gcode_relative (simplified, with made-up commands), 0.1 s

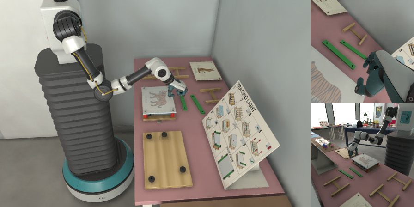R 516 -292 103, 0 0 -100, 100 0 0, 18, tips 17 24 107, 17 70 108, 6 43 74, -10 40 66, -22 39 60. Base. Camera 143 -1299 906, 19 76 -62, 97 -24 1

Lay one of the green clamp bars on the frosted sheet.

G91 G1 X16.3 Y2.4 Z-10.5 A0.0 B0.0 C0.0 S17.6
